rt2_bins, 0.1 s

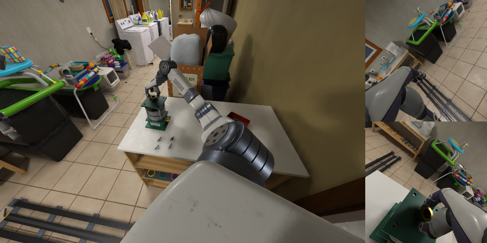R 581 -519 213, 0 1 -100, 94 34 0, 24, tips 15 26 124, 23 66 125, 6 63 125, -10 43 56, -22 42 51. L 626 -6 405, 0 0 -100, -100 0 0, 96, tips 15 12 123, 21 -106 124, 4 -106 125, -13 -107 122, -28 -104 102. Base. Head -58 46. Camera 93 -70 661, 37 -59 -72, -85 -52 0

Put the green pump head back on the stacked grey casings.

0 128 128 127 128 128 128 230 128 128 128 128 128 128 128 128 128 128 128 128 128 128 128 128 128 128 128 128 128 0 128 128 128 128 128 128 128 128 128 128 128 128 128 128 128 128 128 128 128 128
